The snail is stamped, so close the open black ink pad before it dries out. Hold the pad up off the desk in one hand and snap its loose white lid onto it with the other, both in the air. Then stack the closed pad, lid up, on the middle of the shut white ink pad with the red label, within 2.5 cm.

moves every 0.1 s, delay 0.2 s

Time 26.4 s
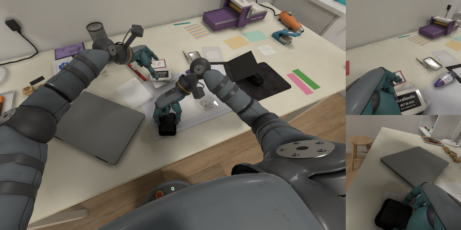C560 R491621310501593462400500497034t515513624i515578625m506546563r490543556l478541551e565595292 L479603362561579500507494400070t515512623i516398625m506456574r490460566l478461559e427564275

L481494475493498483500
L481495476493497483500
L482495476492497483500
L482495476492497483500
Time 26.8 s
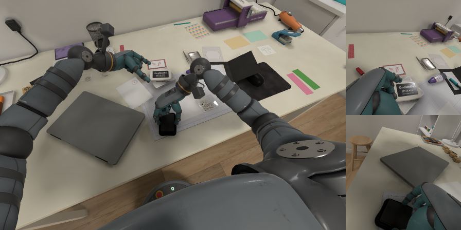C560 R491621310501593462400500497034t515513624i515578625m506546563r490543556l478541551e565595292 L471599353579562496509482402070t515512623i516398625m506456574r490460566l478461559e415569266

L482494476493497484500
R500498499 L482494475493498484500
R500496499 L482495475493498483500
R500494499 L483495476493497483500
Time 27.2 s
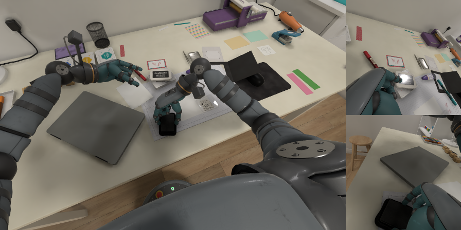C560 R491621310501593462400500497034t515513624i515578625m506546563r490543556l478541551e565595292 L464596342592539495508469405070t515512623i516398625m506456574r490460566l478461559e407575255

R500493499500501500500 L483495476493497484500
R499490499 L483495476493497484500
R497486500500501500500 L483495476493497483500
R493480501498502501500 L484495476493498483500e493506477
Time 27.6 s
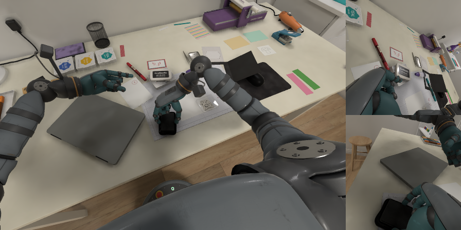C560 R492619310501593462400500498034t515513624i515578625m506546563r490543556l478541551e565594293 L456593332599514496503458410070t515512623i516398625m506456574r490460566l478461559e402580244

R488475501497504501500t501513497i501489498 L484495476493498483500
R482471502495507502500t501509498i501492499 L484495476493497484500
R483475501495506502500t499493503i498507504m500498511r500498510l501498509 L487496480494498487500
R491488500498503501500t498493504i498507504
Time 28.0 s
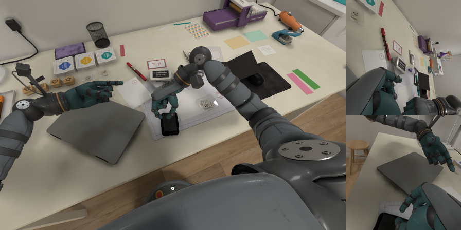C560 R488610310498592460400499502003t516534621i517558622m506545563r490543556l478541551e562593296 L449589322599487501494448415070t515512623i516398625m506456574r490460566l478461559e399583232

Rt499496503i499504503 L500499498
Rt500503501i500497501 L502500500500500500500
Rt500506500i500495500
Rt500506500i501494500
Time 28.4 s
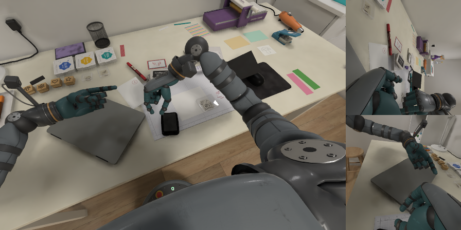C559 R491600317494590456400497508007t515531624i516562626m507543573r490541565l479539559e566588305 L453584323597476504489445417070t515512623i516398625m506456574r490460566l478461559e406580233

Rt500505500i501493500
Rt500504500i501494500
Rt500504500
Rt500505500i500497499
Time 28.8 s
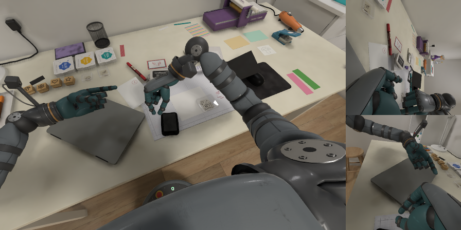C560 R483604311494590456400497508000t515537624i516555626m507543574r490541566l479539560e559592299 L445588317597476504490445417070t515512623i516398625m506456574r490460566l478461559e398584227

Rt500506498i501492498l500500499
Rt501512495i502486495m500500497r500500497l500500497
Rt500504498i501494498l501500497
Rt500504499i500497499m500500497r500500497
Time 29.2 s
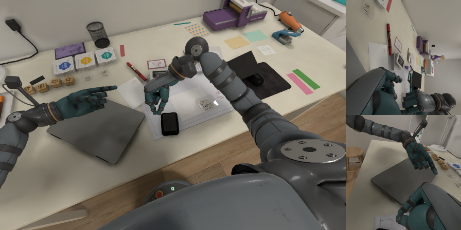C560 R483604311494590456400497508000t515541625i516552626m507543574r490541566l479539560e559592299 L445588317597476504490445417070t515512623i516398625m506456574r490460566l478461559e398584227

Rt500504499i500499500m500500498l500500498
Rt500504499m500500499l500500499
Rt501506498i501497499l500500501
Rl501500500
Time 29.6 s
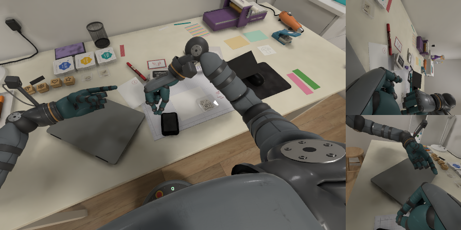C560 R483604311494590456400497508000t515539625i517550625m507544570r490540562l479539556e559592299 L445588317597476504490445417070t515512623i516398625m506456574r490460566l478461559e398584227

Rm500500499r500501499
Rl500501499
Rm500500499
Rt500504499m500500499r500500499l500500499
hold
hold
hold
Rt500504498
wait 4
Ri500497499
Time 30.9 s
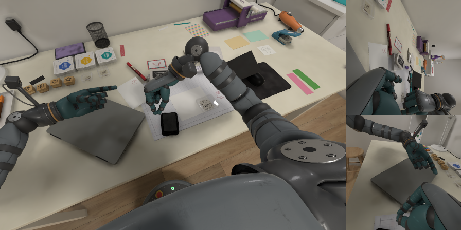C560 R483604311494590456400497508000t515540624i517551626m507544568r490541561l479540555e559592299 L445588317597476504490445417070t515512623i516398625m506456574r490460566l478461559e398584227

Rt500503499
Ri501497499
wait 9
R501500499t500503499i500498499
R503501500500499500500t500491501i499510502m500500501r500500501l500500501
R504502500501498500500t500471502i498531503m500500504r500499503l500500502
R503502500t500461501i498536501m500500506r500499505
R504502500501499500500t500470499i498530498l500500502
R505503501501498499500l500500502
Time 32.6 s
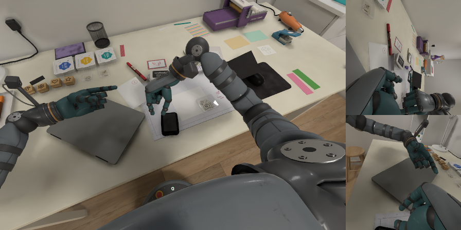C560 R484605311495590457400497506021t515522626i516572629m507543571r490540563l478540556e559591299 L445588317597476504490445417070t515512623i516398625m506456574r490460566l478461559e398584227

R506504501501497499500
R506504501501497500500
R506505501501497500500i500500499l500500501
R507505501502497500500t500501500i500499499
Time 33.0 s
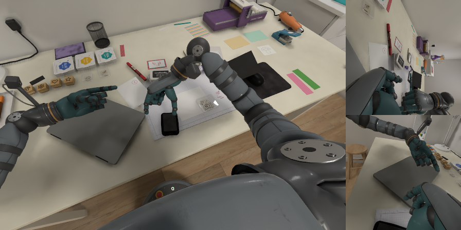C560 R486606312497591458400498503054t515500624i515594626m507544574r490540566l478540558e560591299 L445588317597476504490445417070t515512623i516398625m506456574r490460566l478461559e398584227

R507504500502497499500l501499501
R506504501501497499500
R506505501501497500500
R507505501501497500500
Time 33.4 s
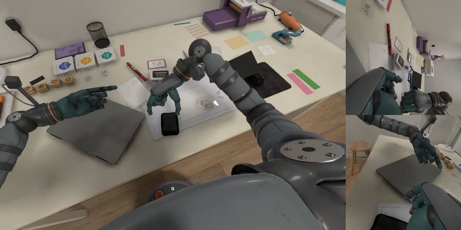C560 R489608313500592460400499498054t515500624i515593625m507544574r490540566l479539560e561591298 L445588317597476504490445417070t515512623i516398625m506456574r490460566l478461559e398584227

R506504501501498499500
R505503500501498499500
R504502500
R503502500501499500500
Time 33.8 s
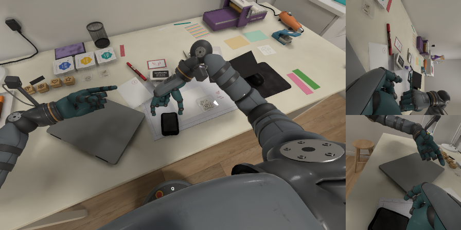C560 R492611314502592461400500493053t515500624i515593625m507544574r490540566l479539560e562591298 L445588317597476504490445417070t515512623i516398625m506456574r490460566l478461559e398584227

R503502500501499500500
R503503500501499500500
R502505498
R501507497
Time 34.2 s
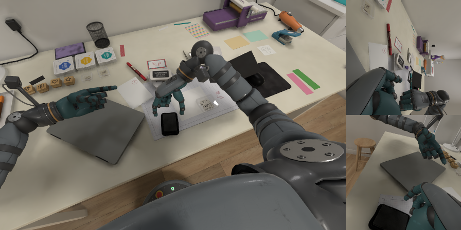C560 R493612314503593462400500492053t515500624i515593625m507544574r490540566l479539560e563591298 L445588317597476504490445417070t515512623i516398625m506456574r490460566l478461559e398584227

R501512495
R501516493
R501516493
R501515494
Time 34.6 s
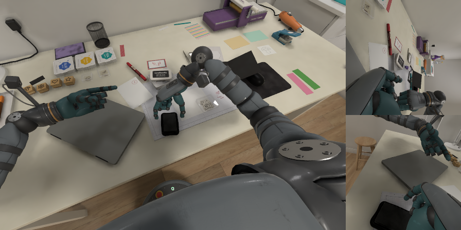C560 R494616313503593463400500492053t515500624i515593625m507544574r490540566l479539560e564592296 L445588317597476504490445417070t515512623i516398625m506456574r490460566l478461559e398584227

R501511495
R501506497
hold
hold
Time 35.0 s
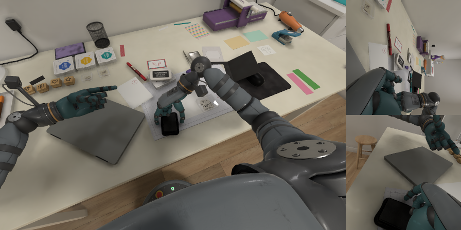C560 R494622310503593463400500492054t515500624i515593625m507544574r490540566l479539560e565594293 L445588317597476504490445417070t515512623i516398625m506456574r490460566l478461559e398584227

Rt500506500i500494500
hold
Rt500506500i500494500
Rt500506500i500494500
Rt500506500i500494500
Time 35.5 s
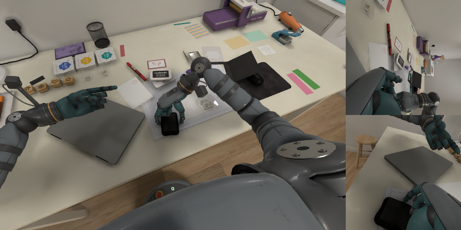C560 R494622311503593463400500492047t515504624i515588625m507544574r490540566l479539560e565594293 L445588317597476504490445417070t515512623i516398625m506456574r490460566l478461559e398584227

Rt499506500i500494500
R500501498t499505500i500494500
Ri501496500
Rt500508500i501493500m500500498r500501498l500500498
Rm500500497
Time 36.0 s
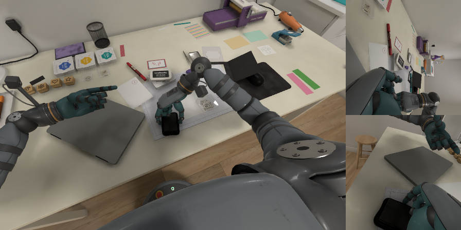C560 R494622311503593463400500492041t515507624i515583625m507544574r490540566l479539560e565594293 L445588317597476504490445417070t515512623i516398625m506456574r490460566l478461559e398584227

Rt500509500i500493500m500500497r500500497l500500498
R500500499t500509500m500500497r500500498l500501498
Rt500509500i500493500r500500498
R501500499
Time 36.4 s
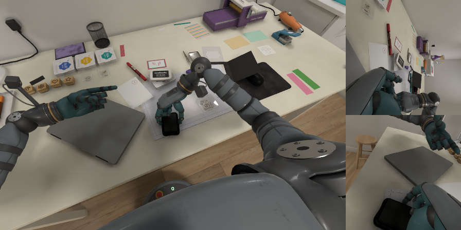C560 R494622310503593463400500492039t515508624i515581625m507544572r490541564l479539558e565594293 L445588317597476504490445417070t515512623i516398625m506456574r490460566l478461559e398584227

R501500499i501492500
Rt500509499i501492499m500500499l500500499
Rt500510499i501491499r500501499
R501500499t500512499i500489498m500500498r500501498l500500499
hold
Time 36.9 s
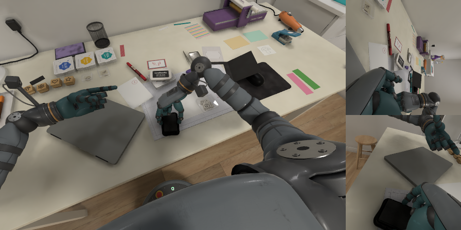C560 R494622311503593463400500492035t516512624i516578625m507544569r490541562l478540555e565594293 L445588317597476504490445417070t515512623i516398625m506456574r490460566l478461559e398584227

Rt501514499i501487498m500500498r499500498l500501498
Rt501516498i501486498
hold
R500500499t501518498i502483498m500501498r500501498l501500499
hold
Rt501520498i502481497m500501498r500501498l500501498
hold
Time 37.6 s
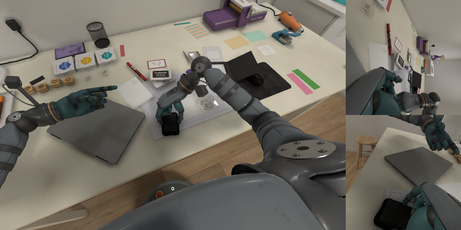C560 R494622310503593463400500492034t516512624i515578625m507544566r490541559l478541553e565594293 L445588317597476504490445417070t515512623i516398625m506456574r490460566l478461559e398584227

hold
hold
Rt501520497m500500499r500501499
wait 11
L497497497499500498500
R501499499 L494494496499499497500
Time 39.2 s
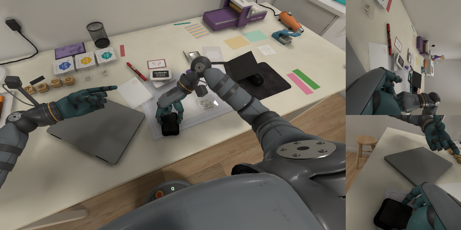C560 R494622310503593463400500492034t516513625i515578626m507545563r490543556l478542551e565594293 L445588317597476504490445417070t515512623i516398625m506456574r490460566l478461559e398584227

R501497499
R500495499
R500494499
R500493499 L499498499500500499500
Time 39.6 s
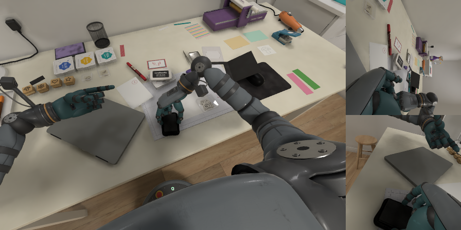C560 R494621310503593463400500492034t516513625i515578626m507545563r490543556l478542551e565594293 L444586316596473505489444418070t515512623i516398625m506456574r490460566l478461559e398584226

R499490500 L492492495498500496500
R497485500499501500500 L485486492497499493500
R493480500498503501500 L479481489496498490500e498499490
R488475501497504502500 L475478487494498487500e501504488
